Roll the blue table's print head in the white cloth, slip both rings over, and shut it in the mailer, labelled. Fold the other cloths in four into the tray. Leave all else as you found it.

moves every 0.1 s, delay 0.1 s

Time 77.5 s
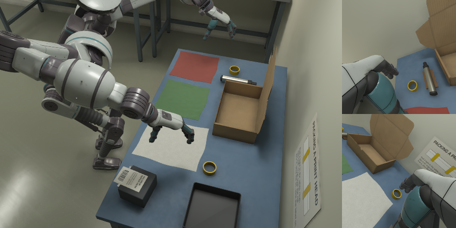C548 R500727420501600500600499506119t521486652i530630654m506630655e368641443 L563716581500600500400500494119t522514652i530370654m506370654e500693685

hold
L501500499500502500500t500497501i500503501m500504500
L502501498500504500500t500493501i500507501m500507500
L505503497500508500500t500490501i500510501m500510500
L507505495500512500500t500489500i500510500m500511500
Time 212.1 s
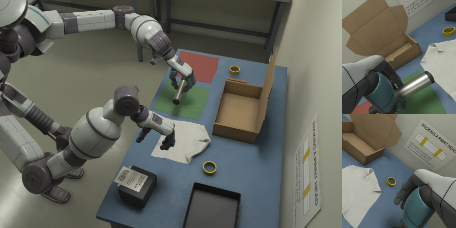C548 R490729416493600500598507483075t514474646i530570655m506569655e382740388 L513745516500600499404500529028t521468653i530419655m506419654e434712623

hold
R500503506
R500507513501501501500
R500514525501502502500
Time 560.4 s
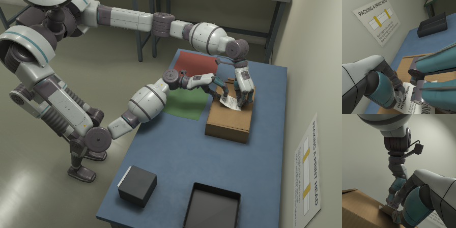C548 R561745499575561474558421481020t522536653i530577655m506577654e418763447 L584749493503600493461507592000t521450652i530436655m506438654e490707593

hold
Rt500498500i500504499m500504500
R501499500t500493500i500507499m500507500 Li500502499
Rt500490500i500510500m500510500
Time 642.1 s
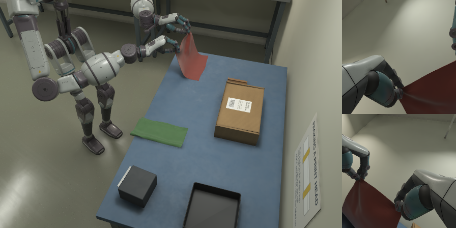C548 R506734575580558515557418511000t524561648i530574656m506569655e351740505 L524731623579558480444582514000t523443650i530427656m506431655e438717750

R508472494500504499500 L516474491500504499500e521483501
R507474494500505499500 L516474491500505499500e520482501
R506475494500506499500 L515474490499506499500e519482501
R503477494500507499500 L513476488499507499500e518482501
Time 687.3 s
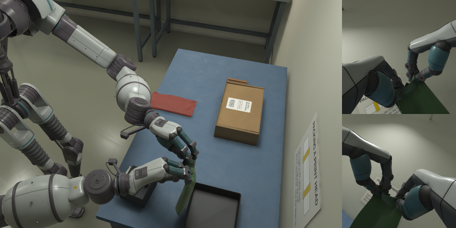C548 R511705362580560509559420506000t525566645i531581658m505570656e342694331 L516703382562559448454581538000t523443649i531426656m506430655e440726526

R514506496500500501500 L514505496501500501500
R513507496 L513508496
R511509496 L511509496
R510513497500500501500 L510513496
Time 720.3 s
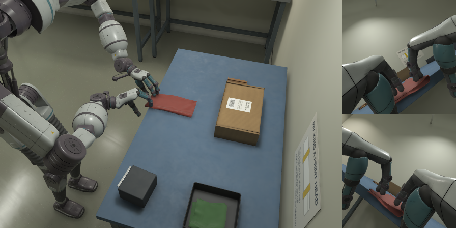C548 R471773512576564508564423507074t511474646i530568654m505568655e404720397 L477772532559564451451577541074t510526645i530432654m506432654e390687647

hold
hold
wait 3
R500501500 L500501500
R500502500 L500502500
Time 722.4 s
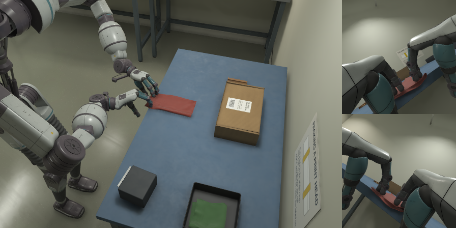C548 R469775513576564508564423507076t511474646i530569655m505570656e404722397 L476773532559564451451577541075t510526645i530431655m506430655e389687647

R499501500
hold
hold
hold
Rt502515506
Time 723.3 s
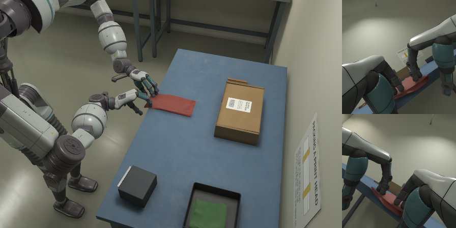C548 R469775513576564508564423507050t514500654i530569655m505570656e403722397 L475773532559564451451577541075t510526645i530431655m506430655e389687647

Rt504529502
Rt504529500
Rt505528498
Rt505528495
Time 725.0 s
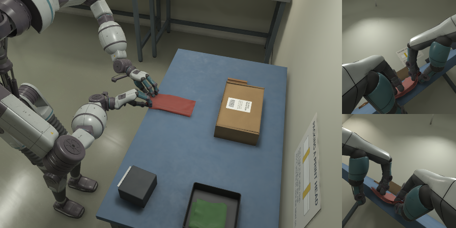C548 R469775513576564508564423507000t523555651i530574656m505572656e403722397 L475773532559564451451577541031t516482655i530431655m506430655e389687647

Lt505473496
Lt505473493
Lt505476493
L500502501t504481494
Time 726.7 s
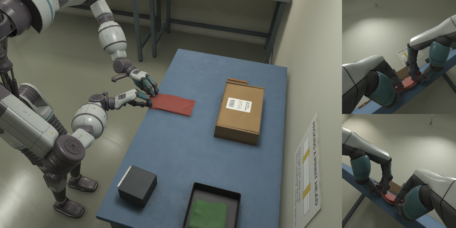C548 R469775513576564508564423507000t523555651i530574656m505572656e403722397 L475773532559564451451577541000t522446650i530426656m506428655e389687647

R501493500e503496499 L501493500
R502487500e505493498 L502487499
R504481499e506490496 L503482499
R506475498e506488494 L505475498
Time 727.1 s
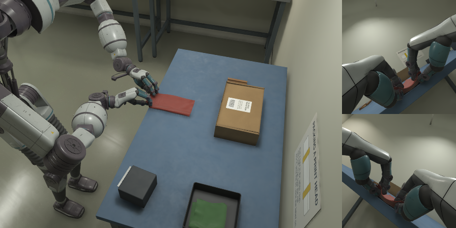C548 R470770513576564508564424507000t523556650i530574656m505570656e405720396 L476768532559564451451577541000t523445650i530426656m506430655e390684648

R509470497500500499500e507485493 L508470498
R511468496e508484493 L511468496499500499500
R513468495500500499500e509483492 L514468496
R515468495e509482492 L516468495
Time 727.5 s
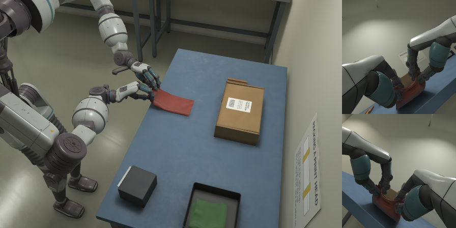C548 R474758511577564508563423507000t523556650i530575656m505570656e408713393 L480756531559564450451577541000t523445650i530426656m506430655e391677649

R517468495500500499500e509482493 L518468495499500499500
R518469494500500499500e508481493 L519468494
R520470493500500498500e508481493 L519471493499500499500
R521471492e507481492 L521470492
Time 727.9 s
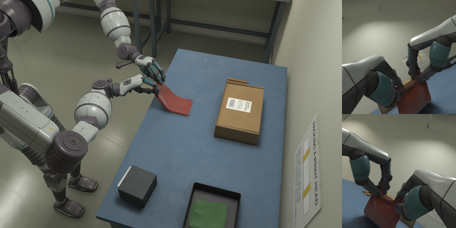C548 R481745509578563508562422507000t523556650i530575656m505570656e412706390 L487743529560563450452578540000t523445650i530426656m506430655e392672650

R522472492e507481492 L522472492499500499500
R522473492501500499500e506481492 L523472492
R523472492e506480493 L523473491499500499500
R523473490500500498500e505481492 L523473490499500499500
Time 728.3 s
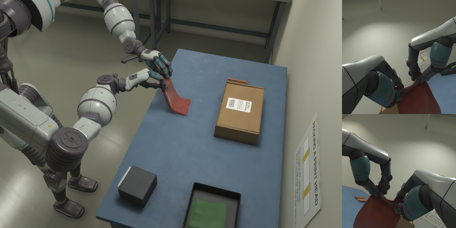C548 R490734506579561509561421506000t523556650i530575656m505570656e414698387 L496732525560562449453579539000t523445650i530426656m506430655e394672649

R523474489e504481491 L523474489499500498500
R523475487500500499500e503482490 L523474488
R523474486e502481490 L524475486
R523477484e501482489 L524477484
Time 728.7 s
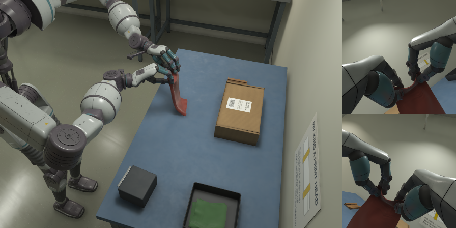C548 R499724501579560508560420507000t523556650i530575656m505570656e415690383 L505722520561560449454580539000t523445650i530426656m506430655e398676647

R524477483500500499500e500481488 L524477483499500499500
R524479481e500482488 L523478482
R523479481500500499500e499482488 L523478481
R520480480e497483487 L520480479
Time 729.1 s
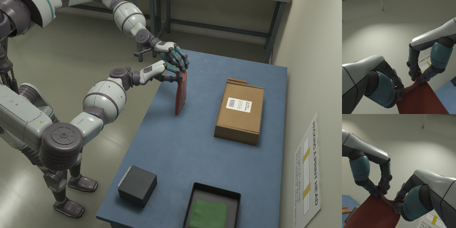C548 R509715494580560508559420507000t523556650i530575656m505570656e416683378 L515713513561560448454580538000t523445650i530426656m506430655e404681642

R518481477500500499500e495484485 L518481478499500499500
R513485474e492487482 L513485474
R509488472e490489480 L510488472
R505490468e486489477 L505489468
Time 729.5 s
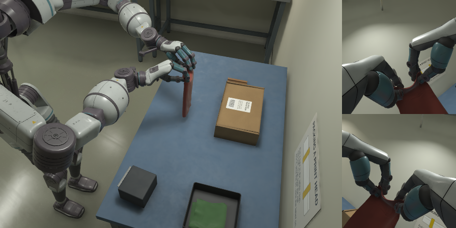C548 R515708484580559508559419507000t523556650i530575656m505570656e413677371 L521707503562559448455581538000t523445650i530426656m506430655e413683636

R502493466e483490475 L501493466
R499495464e481492474 L498495463
R498495464e480492473 L497495463
R498496463e478493474 L497495463
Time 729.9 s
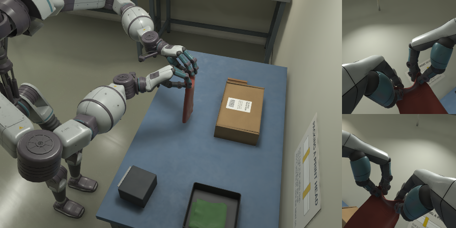C548 R515706470580559508558419507000t523556650i530575656m505570656e406673361 L521704489562559448455581538000t523445650i530426656m506430655e422686628

R498496463e478492475 L498495464
R498496463e477492476 L498495463
R497497463e477493476 L497497463
R498495463e476493477 L497496463
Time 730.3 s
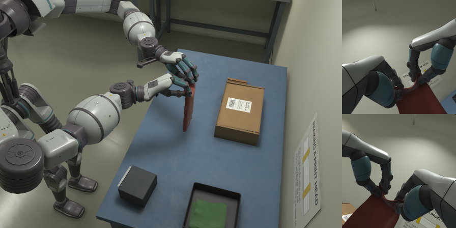C548 R514704455580559508558419507000t523556650i530575656m505570656e396671351 L520702475562559448455581538000t523445650i530426656m506430655e431689619

R498495464e476492479 L498495463
R498495464e476492480 L498495463
R498496463e476493480 L497496463
R498498463e475494481 L497497463
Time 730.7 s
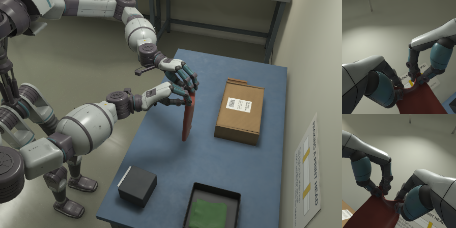C548 R513702440581559508558419507000t523556650i530575656m505570656e387667343 L519701460562559448455581538000t523445650i530426656m506430655e439691608

R498496463e475494482 L497496463
R498494463e475493484 L499493463
R498498463e476496485 L498498463
R500498463e477496486 L499497463
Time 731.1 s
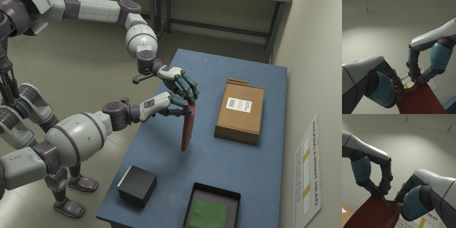C548 R512701426581559509558419507000t523556650i530575656m505570656e377665336 L519699445562559448455581538000t523445650i530426656m506430655e446694595

R501498463e478496487 L500498463
R501499463e478497489 L500500463
R501500463e479498490 L501500463
R501500463e479499491 L501499463
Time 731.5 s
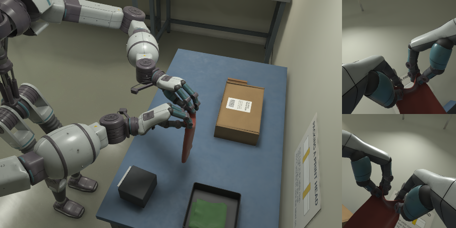C548 R513700411581558509558419507000t523556650i530575656m505570656e368664331 L519699430562559448455581537000t523445650i530426656m506430655e452696582

R501502463e481500491 L501501463
R502500463e482500492 L501499463
R502500462 L501499463
R502500463 L502499463e508502464
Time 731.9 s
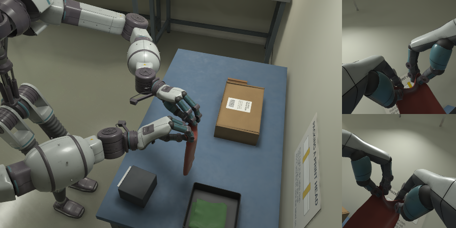C548 R514700396581558509558419507000t523556650i530575656m505570656e361664328 L519699415562559448455581538000t523445650i530426656m506430655e456698567

R502501463 L501500463e507501464
R503502464 L502502464e505501464
R504502464 L503503464
R505505465500500501500 L506505465501500500500
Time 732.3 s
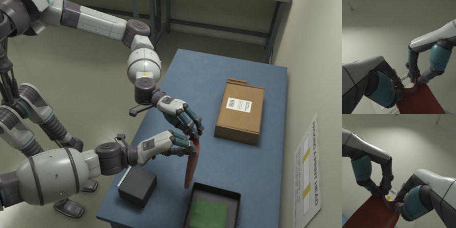C548 R515701381581558509558419507000t523556650i530575656m505570656e355666326 L520699401562559448455581537000t523445650i530426656m506430655e458698553

R507508465 L507508466
R508508466e496508500 L508508467e501501466
R509509469500501501500e498509501 L508509469e501501468
R508508473e499509501 L507507473500500500500
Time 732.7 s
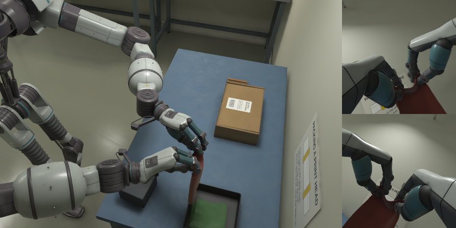C548 R518704368580559509559420507000t523556650i530575656m505570656e353669326 L524702387562559448454580538000t523445650i530426656m506430655e458699539

R507508479e500511502 L506507479
R505505485500500500500e500508502 L504504485
R503502490 L503503491
R501502495 L501502495500500501500
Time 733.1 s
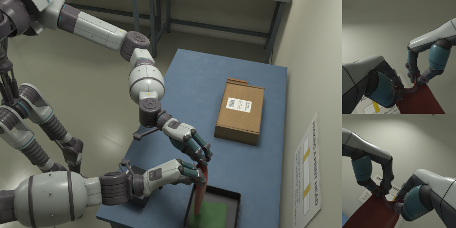C548 R520706361580560509560420506000t523556650i530575656m505570656e353673327 L526704380562560449454580538000t523445650i530426656m506430655e458699532

hold
hold
L500501501
hold
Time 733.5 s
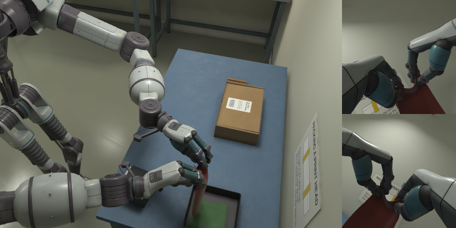C548 R520707360580560508560420506000t523556650i530575656m505570656e353673327 L526705380561560449454580539000t523445650i530426656m506430655e458699531

hold
L500499500
hold
hold
hold
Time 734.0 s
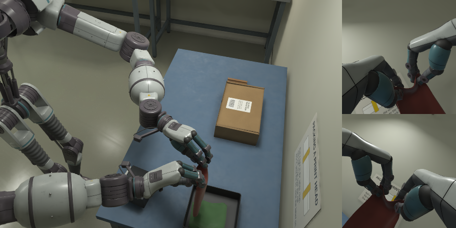C548 R520707360580560508560420506000t523556650i530575656m505570656e353673327 L526705380561560449454580539000t523445650i530426656m506430655e458699531

hold
hold
hold
hold
Re499505501
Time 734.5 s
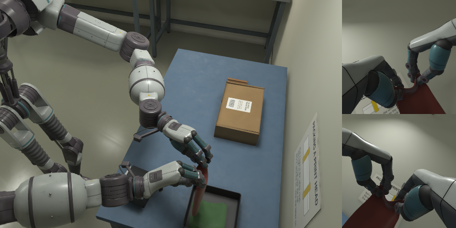C548 R520707360580560508560420506000t523556650i530575656m505570656e353673327 L526705380561560449454580539000t523445650i530426656m506430655e458699531

Re498511502
Re497516502
Re497517503
Re497516503
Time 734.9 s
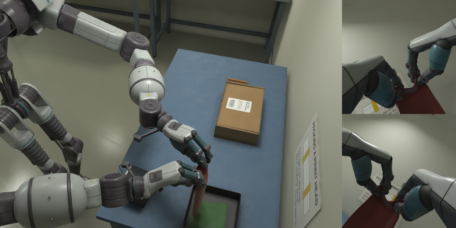C548 R520707360579560508560420506000t523556650i530575656m505570656e352678328 L526705380561560449454580539000t523445650i530426656m506430655e458700531

R501498501e497514504
R500500501e498514504
Re498514503
R500501499 L500501500
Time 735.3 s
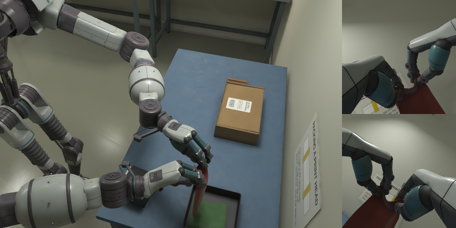C548 R520707360579560508560420506000t523557650i530575656m505570656e351683329 L526705380561560449454580538000t523445650i530426656m506430655e458699531

R501503499 L501503499
R502504498 L502504498
R502506498 L502507498
R502511499 L501511498
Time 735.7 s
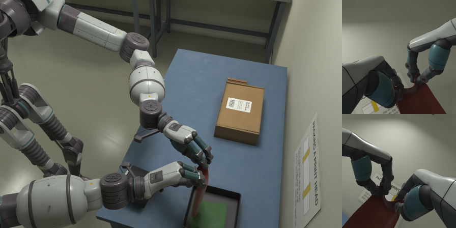C548 R520709360579560508560420506000t523556650i530575656m505570656e351687330 L526707380561560449454580539000t523445650i530426656m506430655e457701530

R503510499 L502511497
R504512498 L503511497
R505513497 L504513498
R505514497 L505514498
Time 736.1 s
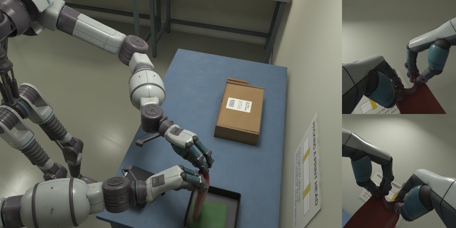C548 R522713359579560508560420506000t523556650i530575656m505570656e352693333 L527711379561560449454580538000t523445650i530426656m506430655e456703529

R506512498 L506513498e498502496
R506512498 L507512498e499500495
R507511499500500501500 L507511498501500500500e498501495
R508513498 L508513498501500501500e498503494
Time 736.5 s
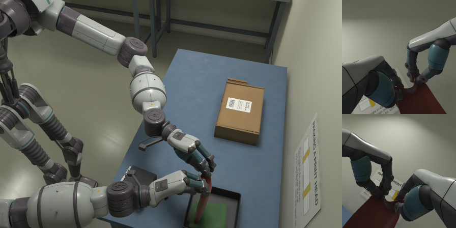C548 R524719358579561509560421506000t523557650i530575656m505570656e353700336 L530717378561560449454580539000t523445650i530426656m506430655e455704527

R510509497499500501500 L508511497501500501500
R510512497 L509510497
R510509497 L509510497501500501500
R509511497500501501500 L510510497
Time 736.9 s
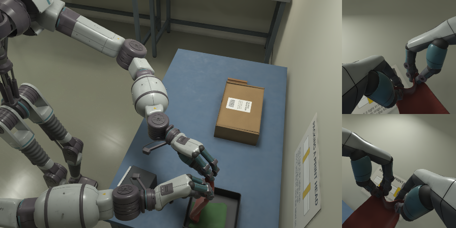C548 R528723357578562509561421507000t523557650i530575656m505570656e357705340 L534721377560562450453579540000t523445650i530426656m506430655e454705524

R510509497 L510510497
R510508496500500501500 L510509497500500501500
R510511498 L510510497
R510510497500500501500 L510510497501500501500
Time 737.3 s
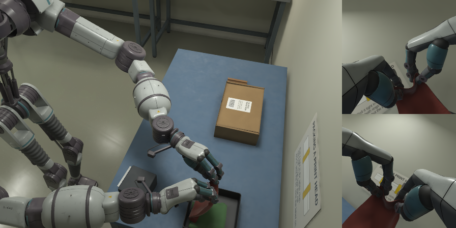C548 R532726356578563509562422507000t523557650i530575656m505570656e361709344 L538725375560563450452578540000t523445650i530426656m506430655e453706521

R510510497 L509510497
R511508496499501501500 L510509497501500501500
R510510497 L509510497
R510509497500500501500 L510510497501500501500e499497491
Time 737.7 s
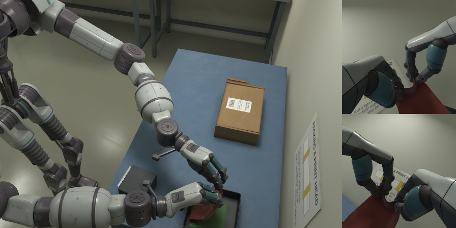C548 R536730354577564508563423507000t523557650i530575656m505570656e365711348 L542729374559564450451577541000t523445650i530426656m506430655e452706517

R509511497500500502500 L510511498e499497491
R510510496 L510510497501500501500
R510509497499500502500 L509510497
R510512498 L509510497501500501500
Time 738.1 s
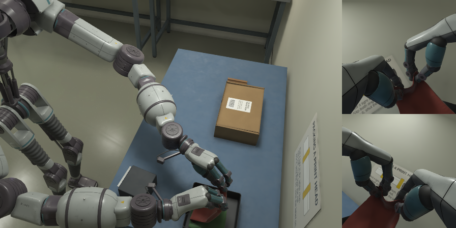C548 R539735353575566508565424507000t523557650i530575656m505570656e370714353 L545733373558565451450576542000t523445650i530426656m506430655e452705513

R510509497500500502500 L509510498501499502500
R509510497 L509508497
R509508497500501501500 L508509497501500501500
R507508498499501501500 L508508498501500501500
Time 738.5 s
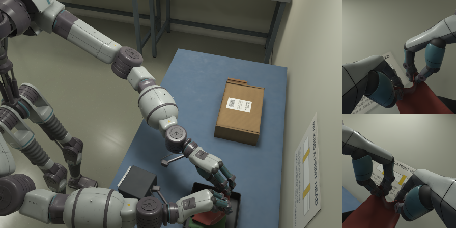C548 R543739352574567508567426507000t523557650i530575656m505570656e375715356 L549737372557567452448574543000t523445650i530426656m506430655e450705509

R506505498499500501500 L506506498501500501500
R505503499500500501500 L504503498
R503504499 L503503499
hold
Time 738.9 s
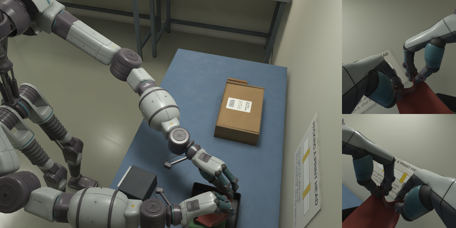C548 R545741352573568508568427507000t523557650i530575656m505570656e377715358 L551739371556568453448573543000t523445650i530426656m506430655e450705506

hold
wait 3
R501501500 L500502500501500500500
R502502499500500501500 L501503500
R503504499 L503504499501500501500
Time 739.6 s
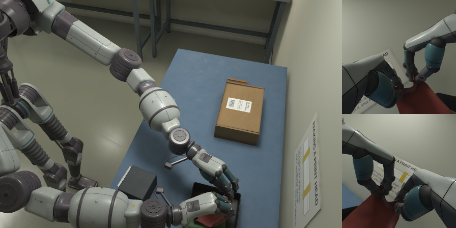C548 R545741352573568508568427507000t523557650i530575656m505570656e378715359 L551739371556568453448573544000t523445650i530426656m506430655e450705505

R503505498499500502500 L504505499
R504508500 L504507498501500502500
R505508499500500503500 L504509499502500502500
R504510500500500503500 L503509498502500502500
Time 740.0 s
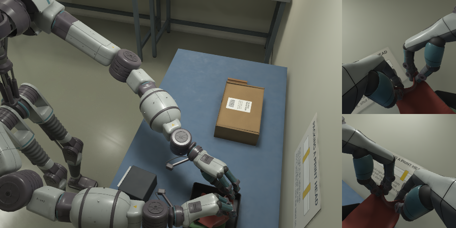C548 R547744351571570507569428508000t523557650i530575656m505570656e380714360 L553742371555570454446571545000t523445650i530426656m506430655e449704503

R503509498499501503500 L503510500502500502500
R500512500500501503500 L501511500502501503500
R499512500500501503500 L500511500502501503500
R497510500500501503500 L497510500502501502500
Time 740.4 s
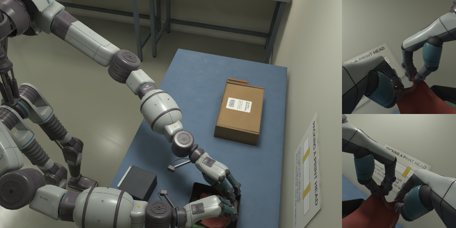C548 R547748351568573507572431507000t523557650i530575656m505570656e381712359 L554746371552573456444568547000t523445650i530426656m506430655e449702501

R495510502500501503500 L494511501502501502500
R493508503499500503500 L494509503502501502500
R491507504499500503500 L493507503502501502500
R490507503 L491506503e505497509
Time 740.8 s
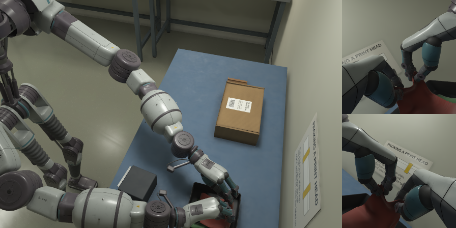C548 R545752352566575506575434507000t523557650i530575656m505570656e379709355 L551750371550575457443566550000t523445650i530426656m506430655e450702502

R489507503500501502500 L490505503501501501500
R489507504 L490506504501501501500
R490504504500501501500 L490505503501501502500
R489506505501500502500 L490505503
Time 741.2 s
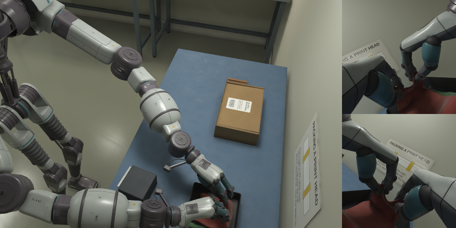C548 R541754353564577504576436506000t523557650i530575656m505570656e376705351 L547752372548577457443564551000t523445650i530426656m506430655e451702506

R489505504 L490505504501500501500
R488505503500500501500 L489505504501500501500
R488506504500500501500 L488505504
R489504503500500501500 L490504504
